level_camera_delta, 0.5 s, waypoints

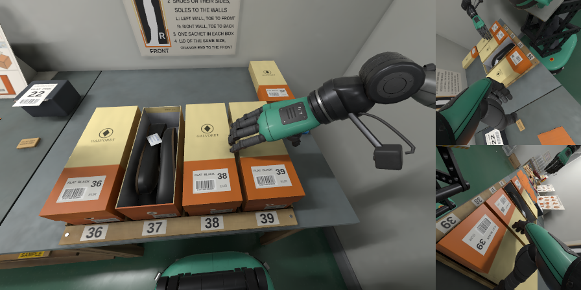R 113 304 225, -3 97 25, -100 -1 -8, 96, tips 13 -27 114, 21 122 114, 4 120 116, -13 121 112, -29 118 91. L -487 146 156, -29 95 10, -95 -27 -16, 30, tips 15 -24 124, 21 -69 125, 4 -69 125, -12 -70 121, -28 -72 109. Base. Head -5 41. Camera 408, 1 80 60, 100 -2 0

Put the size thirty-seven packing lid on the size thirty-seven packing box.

R524459559499500500500t501500500i500500500m500500500r500501500l500501500 L500500500500500500501t500501500i500500500m500501500l500500500 B500500500
